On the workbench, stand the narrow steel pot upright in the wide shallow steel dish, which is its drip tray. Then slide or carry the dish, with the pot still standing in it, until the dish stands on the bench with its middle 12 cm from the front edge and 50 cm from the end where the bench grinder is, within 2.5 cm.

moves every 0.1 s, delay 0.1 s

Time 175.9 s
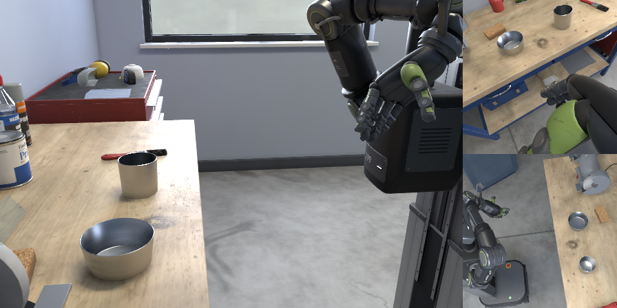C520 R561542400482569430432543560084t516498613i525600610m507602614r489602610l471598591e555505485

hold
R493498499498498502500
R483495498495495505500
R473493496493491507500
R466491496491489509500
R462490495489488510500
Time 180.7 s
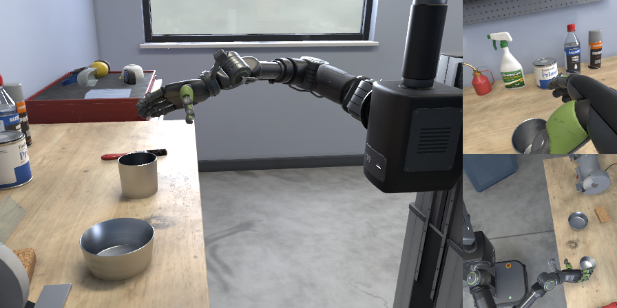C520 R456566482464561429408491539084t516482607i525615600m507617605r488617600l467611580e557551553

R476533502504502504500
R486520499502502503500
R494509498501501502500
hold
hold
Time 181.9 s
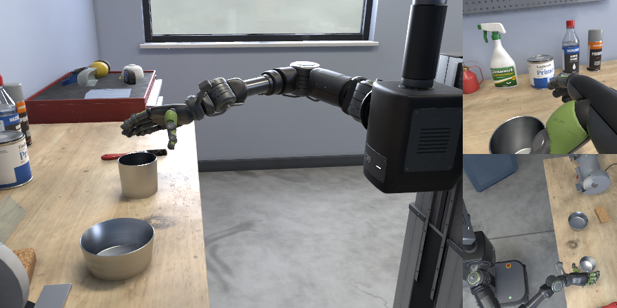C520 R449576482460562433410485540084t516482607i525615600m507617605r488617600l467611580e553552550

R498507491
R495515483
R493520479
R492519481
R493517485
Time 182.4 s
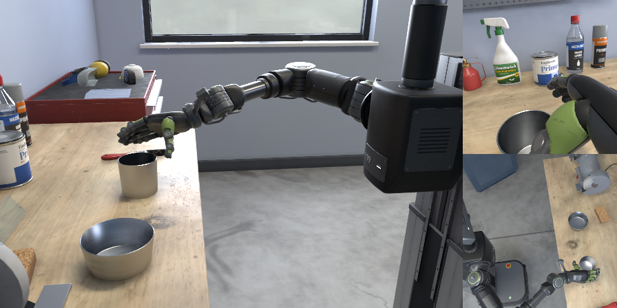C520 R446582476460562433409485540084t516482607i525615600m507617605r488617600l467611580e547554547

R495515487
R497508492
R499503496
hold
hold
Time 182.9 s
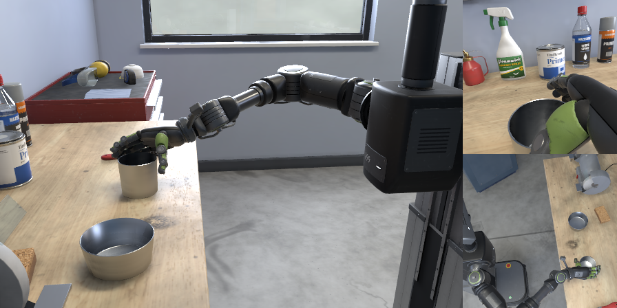C520 R444587472460562433410485540084t516482607i525615600m507617605r488617600l467611580e544555544

hold
hold
hold
R501499500
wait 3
Rt500506501i500493505m500494504r500494504l502495505
Rt500512504i500487508m500488507r500489508l503490508
Rt500512505i500486509m500487508r500488508l503489509
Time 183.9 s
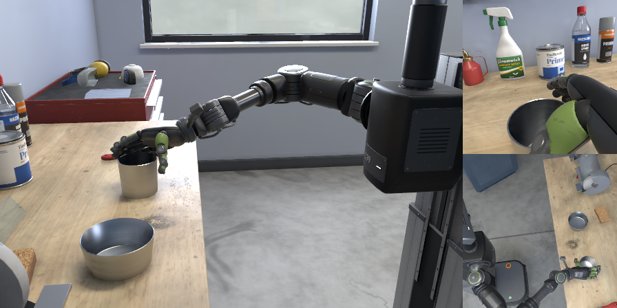C520 R444587473460562433410485540084t516485608i525613603m507615607r488615602l468608583e544555544

Rt500509504i500487507m500488506r500488507l502490507
Ri500488505m500488503r500486505l502491506
Rt500502500i500489503m500488501r500487503l501491505
Rm500489500r500490501
Rt500505500i500499500m500500501r500497500
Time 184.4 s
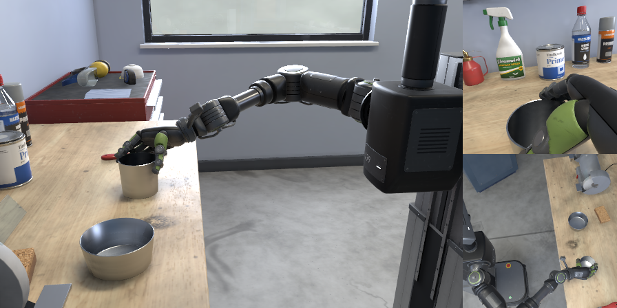C520 R444587473460562433410485540084t516495612i525594611m507596614r489594612l471593594e544555544

Rt501522502i499495501m500499501
Rt502537500i499488502m500496501
R501500500500499500500t501537498i499484502m500490500r500493501
R500500500500498500500t501534498i498482502m500483500r501490502
R500500500500497500500t501537497i498485501m501476500r501487502l501495502
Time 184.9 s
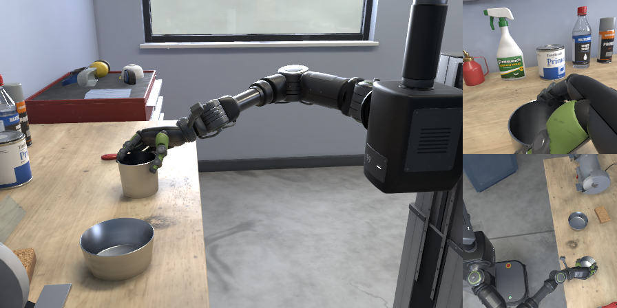C520 R444587472460562432409485539074t517504613i526588613m506600614r488596611l471591594e545555544

R500500499500496500500m501477500
R500500499500496500500t500539496m501479500r501489502
R501500499500496499500
R501495498
R501486496
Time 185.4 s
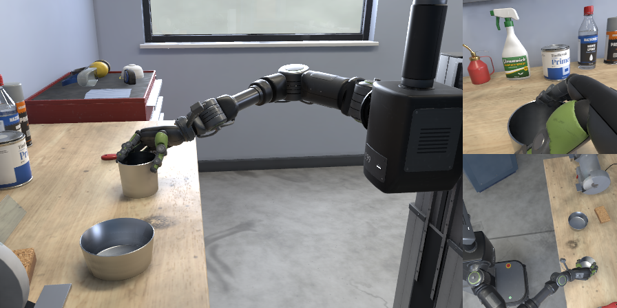C520 R444587473465562430407485533074t516502613i526586613m506598614r488595611l472586596e545554545

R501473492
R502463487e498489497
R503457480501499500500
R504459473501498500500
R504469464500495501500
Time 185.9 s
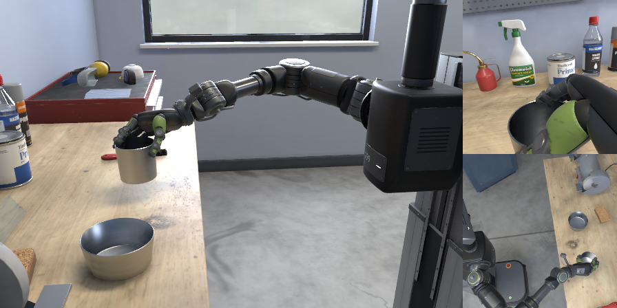C520 R445572467466563430407486532074t516502613i526586613m506598614r488595611l472586596e543547542

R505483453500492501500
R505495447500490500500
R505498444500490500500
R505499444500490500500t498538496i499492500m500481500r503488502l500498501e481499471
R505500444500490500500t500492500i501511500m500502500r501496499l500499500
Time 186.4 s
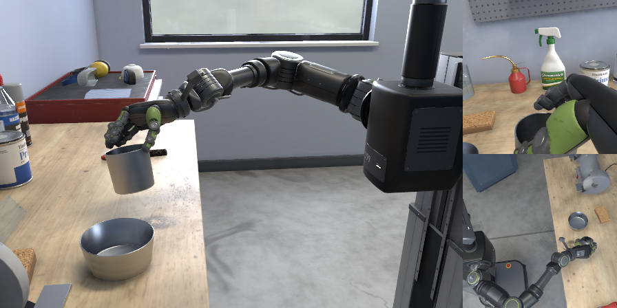C520 R447566442477562426403485518031t516531612i524574614m507581614r488588613l472586596e534543529

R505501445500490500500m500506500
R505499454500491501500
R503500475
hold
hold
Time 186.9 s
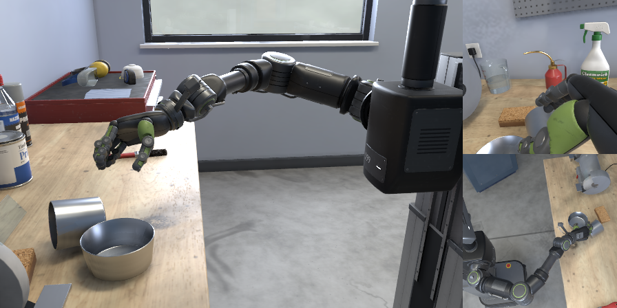C520 R449567422487563423401485505053t517515614i525583614m507586614r489586611l472583597e529543518

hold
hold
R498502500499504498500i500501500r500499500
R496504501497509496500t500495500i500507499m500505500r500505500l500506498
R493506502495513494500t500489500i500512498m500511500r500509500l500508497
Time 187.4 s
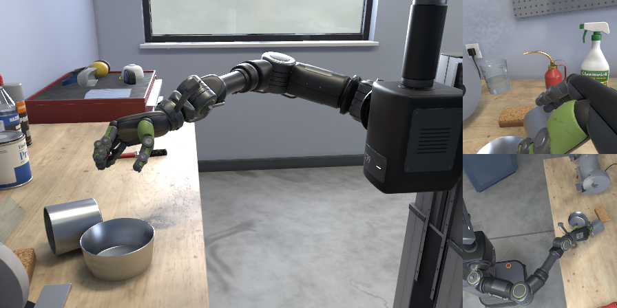C520 R448567423485562423401487509054t516515614i525584613m507586614r489586611l472583597e528543517

R492508502495514492500t500484500i500515496m500516500r500514499l499511495
R491509502495515492500t500482497i500515495m500517497r500516496l498513494
R491509502494516492500t500482494i500518491m500517494r500517492l497514492
R492509501494516492500t500486494r500514492l498512493
R491510502495515492500t500492496i500508495m500507496r500508495
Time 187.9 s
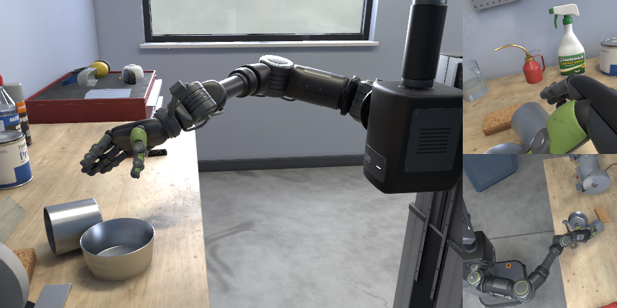C520 R443572424473557423406502534084t516492611i525605608m507608611r489608607l470600590e526545513

R491513502495515492500i500504497
R489516503495516492500l499503497
R489517503494516492500
R489516502495515492500
R491514502496513494500l499503498
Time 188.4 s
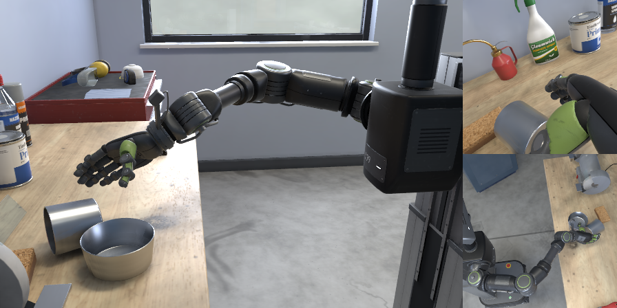C520 R437579426461555426420520557084t516487608i525611603m507613608r489613603l469604587e524548505

R494511501497510495500
R497505501498506497500
Rl500502498
hold
hold
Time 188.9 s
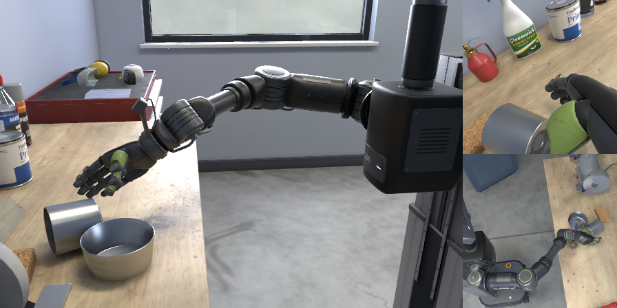C520 R434583426455555429429527565084t516487608i525611603m507613608r489613603l469606585e524549501

R496508491
R491516484
R490520481
R491516483
R493513487
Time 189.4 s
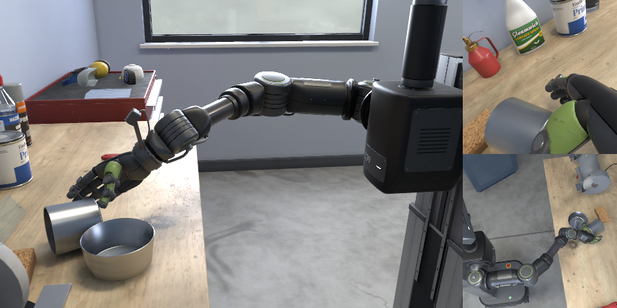C520 R430589421456555429429527565084t516487608i525611603m507613608r489613603l469605585e524554491

R494511489
R497507493
hold
hold
hold
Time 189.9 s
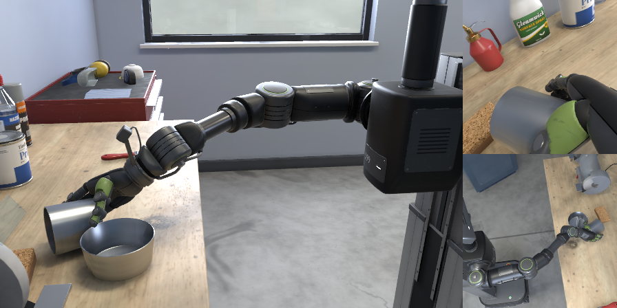C520 R428594417455555429429527565084t516487608i525611603m507613608r489613603l469605585e524556486

hold
Rt500501500i500498501m500497502r500497502l502494505
Rt500507503i500493505m500491505r500491506l503487508
Rt500512506i500489507m500488506r500488507l502486508
Rt500511505i500489506m500488504r500486506l501491505
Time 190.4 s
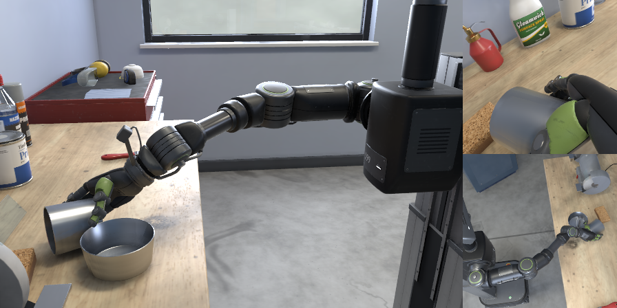C520 R428593417455555429429527565084t516492610i525606607m507606612r489607608l472593593e524556486

Rt500504502i500487505m500489502r500485504l500496502
Ri500488504m500490501r500501500l500501499
Rt500504500
Rt500510501i500503499m500501500
Rt500508501i500499500m500499500r499500500l500501500
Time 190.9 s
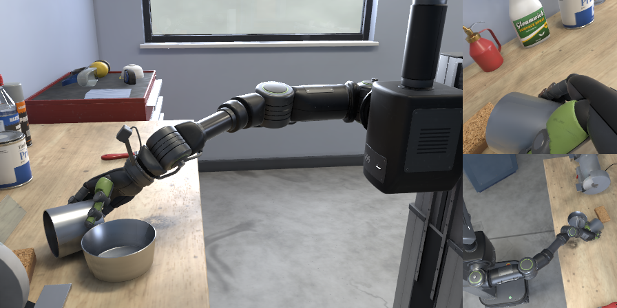C520 R428593417455555429429527565081t516498613i525594612m507595614r489602610l472588595e524556486

Rt500522502i499491502m500494501r500497501
Rt501535499i499482503m500487501r500495502
Rt501539497i499482502m500487500r500495502l500499501
Rt501541497i499481502m500485499
R500500499501500501500t501542496r500496501
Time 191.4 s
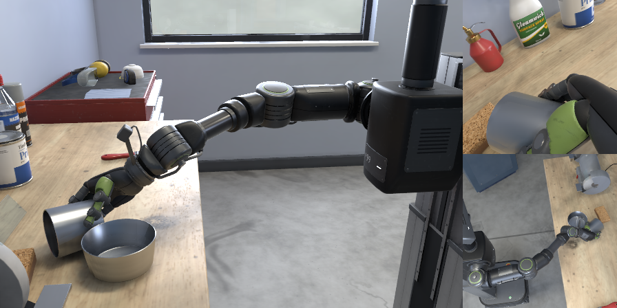C520 R428593417455554429429527565077t516500613i525592612m507594615r489598611l472588596e524556486

R500500499502500502500r500496501l500498501
R501500499503500502500
R501500499504500502500
R501500500504500502500
R500500501503500502500
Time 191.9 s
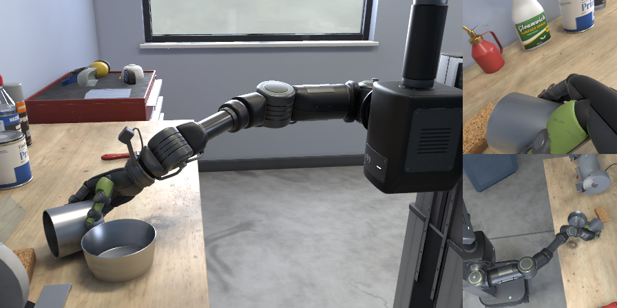C520 R428593417454556431428522566077t516500613i525591612m507594614r489596612l472587596e524556485

R501498506503499502500
R502496512502497502500
R504495519502491501500
R507494524502486501500e499497545
R510494525502482502500t504543496
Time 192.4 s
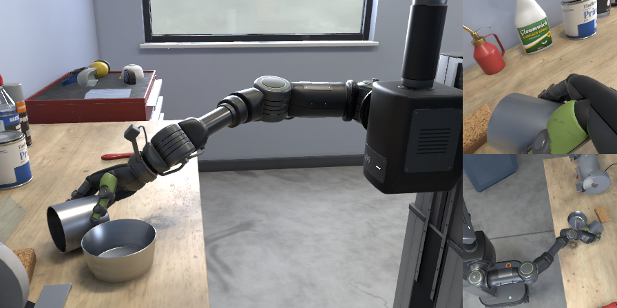C520 R429592423460558429421518559076t515500613i525591612m507594614r489596612l472587596e523554497

R511496524502480502500
R511497520501480502500
R512498518501480502500
R512498516501480502500
R512497516501480502500
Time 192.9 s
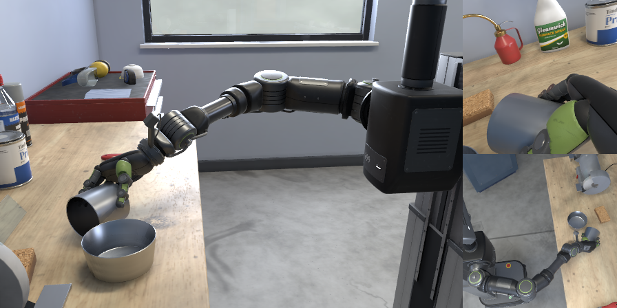C520 R435591434484558420405514529076t515500613i525591612m507594614r489596612l472587596e526554515

R511498515501480502500
R511498515501480502500
R511498514501480502500t505543496r500499500l500498501
R512498513501480502500
R512499512500480502500
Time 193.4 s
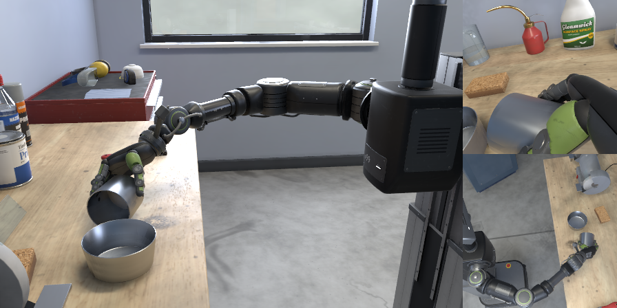C520 R441591441510560420401511496076t516500613i525591612m507594614r489596612l471587596e528561522

R513500510500480502500
R514502508500480502500
R513502507500481503500
R511503505500485502500
R508503503500490501500
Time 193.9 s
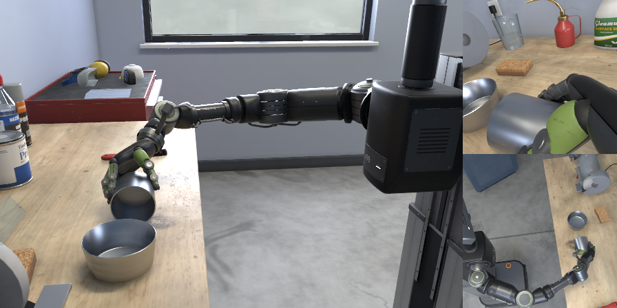C520 R447592446532560427407507465076t516500613i525591612m507594614r489596612l471587596e528567520

R505503501
Rt504542496r500496501
hold
R501502500501500500500
hold
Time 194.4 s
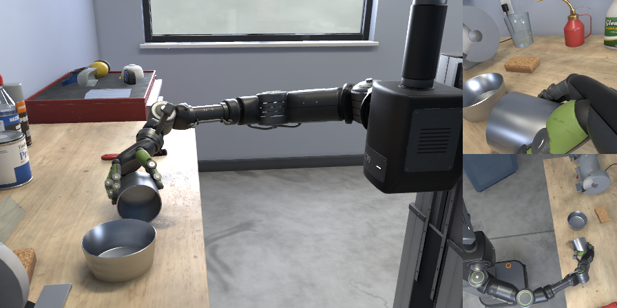C520 R448593447535560428408506461076t518500613i525591612m507594614r489594612l471586596e528567519

hold
Rt500522501i499492501m499493500r500499500l501500500
R501501499t499500500i500501500m500500501r500501500l500501500
R501500499t500499500m500501500r500500501
Rt500499500i500502500m500502500r500501500l500502499
R502499499t500499500i500502500m500502500r500501500
R502498499t500499499i500503499m500503500r500502499l499503499
R502497499501500500500t499494496i500511497m500510498r500511496l499510495
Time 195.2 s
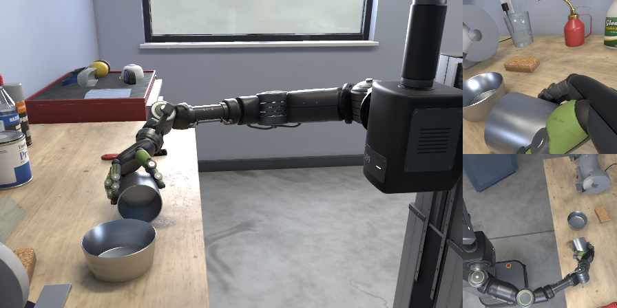C520 R449593447535560428408506461083t518496613i525593612m507596615r489596612l472586596e528567519

R501497499502500501500t498486493i500515493m500514495r500516491l496520488
R501497498504500502500t498486493i500519489m500515492r500522487l496521486e500498500
R502497497507500504500t499491497r500513491
R503495494512499506500t499497499m500508494r500507495
R503495494516499508500l499503496
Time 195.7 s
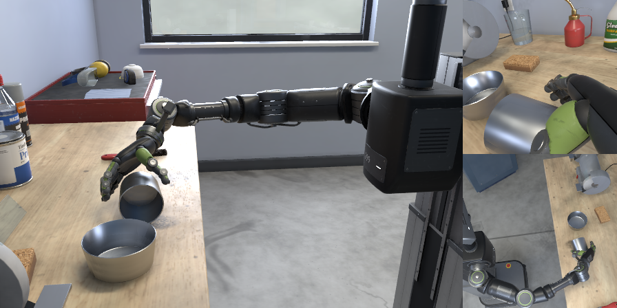C520 R449592446533566433408506461084t517483607i526613601m507613607r489616601l468608583e528564520

R504495492518499509500
R504496493518499509500
R503496492518499509500t500499500
R503497493518499509500
R504498492517499509500
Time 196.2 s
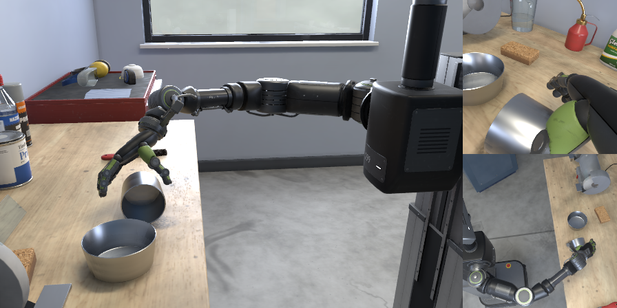C520 R450591444522588457408504461084t516483607i526615600m507617604r489617600l468609582e527556518

R504499492517499509500
R504499492518499509500
R504500492518499509500
R504500492518499509500
R504501492518499509500
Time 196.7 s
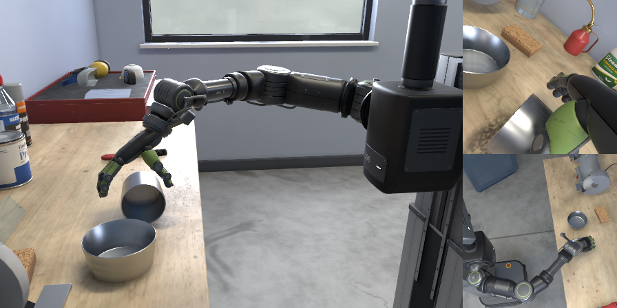C520 R451591441507599486408501460084t516482607i526615600m507617604r489617600l468609582e526548513

R505502492518499510500
R505503492518499510500
R504503493518499509500
R504503492518499509500e498495480
R504504493518499509500
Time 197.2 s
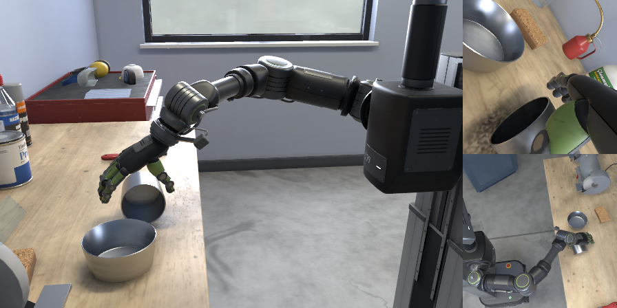C520 R452593438491598518409499459084t516482607i526615600m507617604r489617600l468609582e525543504

R504505493518499509500
R504505493518499509500
R503505492517499509500
R503506493515499508500
R503505495512500506500
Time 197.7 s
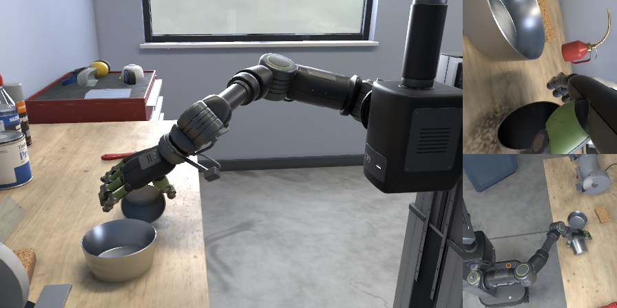C520 R452595436476586546410498457084t516482607i526615600m507617604r489617600l467610581e525542493

R502502498507500503500
R502500499
hold
hold
hold
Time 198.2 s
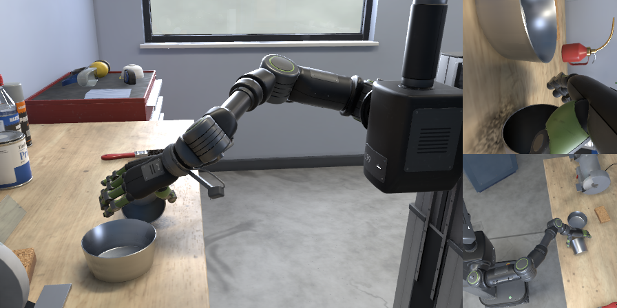C520 R453596435473581553410498457084t516482607i526615600m507617604r489617600l467610581e526542490

R504499503500502500500t500504500i499497502m500498502r500498502l501497503
R507500505500503501500t500509503i499492506m500492506r500492506l502492507
R506499505t500512505i500489508m500489508r500489508l503489509
R504499502500501500500t500511505i500488507m500489507r500487508l503490507
R501498500499501499500t500507503i500487506m500488505r500486506l502491506
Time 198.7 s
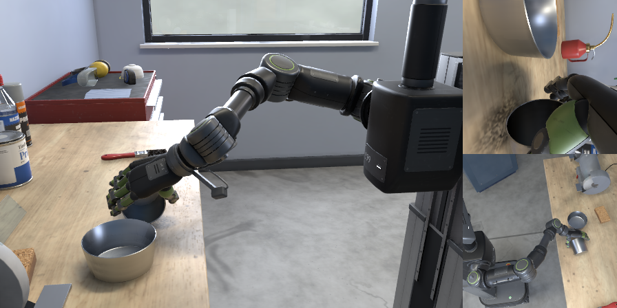C520 R455596437474580553409497459084t516492611i525605607m507607612r489607608l470600590e526541492

R501498499498500499500t500502501i500487505m500488503r500485504l501491505
R501497500497500499500m500489501r500489502
R501497500497500500500t500501500i500493502m500489500r500491500l500494503
R501497500497500500500t500506500i499500500m499500500r500499500l500499500
R501496499496500499500t501523502i499496501m500499501r500502500
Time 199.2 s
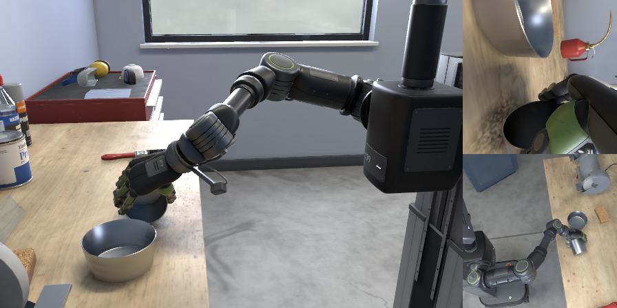C520 R455596437475583550409496459084t516494612i525593612m507595614r489590611l471590595e526541493

R501493499494500498500t501537500i499489502m500495501
R501490500491500498500t501537498i499485502m500489501r500493501
R500488500487501497500t500535497i499483501m500477499l500502499
R500487501483501496500t500538496m501475499r501489502l500498501
R500488501482501496500i499485501m501477499l500497501
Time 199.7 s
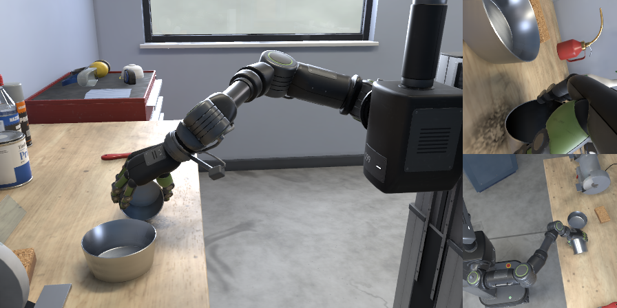C520 R454592436479592533408494461075t517502613i525588613m505598614r488594611l472588595e526540500

R500488502482501496500t500540496r501491501
R500489501482500496500i499487501m501479500r501492501
R500490501482500496500
R500491502482500496500e502510522
R500492503482501496500
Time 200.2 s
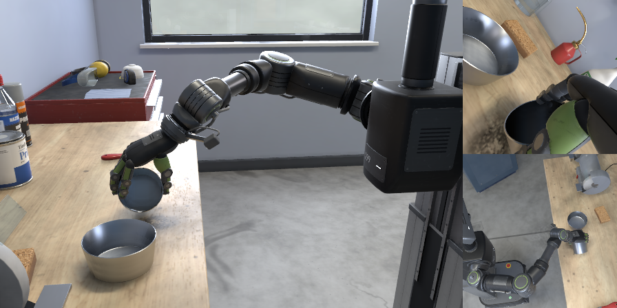C520 R454587436487599503407488465075t517501613i526587613m506598614r488594611l472586596e527542511

R500493503482501495500
R500493503482501495500
R500495503482500496500
R499496503482500496500
R499497503482500496500
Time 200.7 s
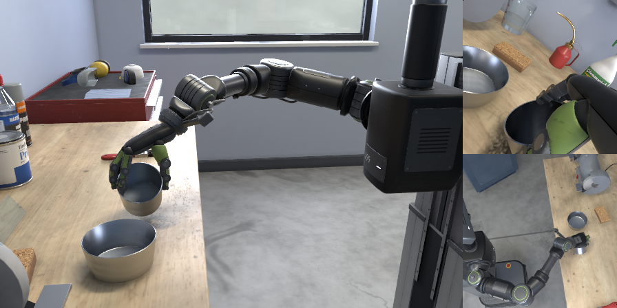C520 R454585437495596471406486470075t516501613i526587613m506598614r488594611l472586596e529548521

R500497503482501496500
R500499504482501496500
R500500504482501496500t500540496i498488501m502478500r501491501
R499501504483501496500
R500502504482500496500
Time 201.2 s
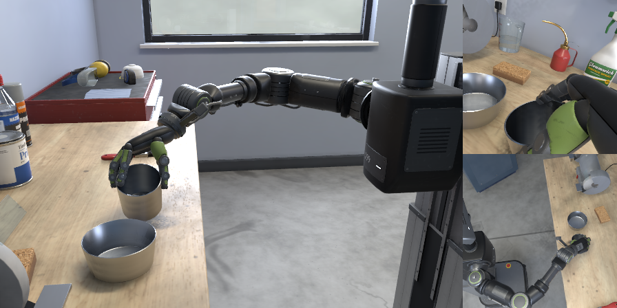C520 R453584439501582443404484476075t515501613i526587613m506598614r488594611l472586596e531555528

R500503504482500495500
R499504504482501496500
R499503503485501497500
R500503503489501497500
R501501501494500498500
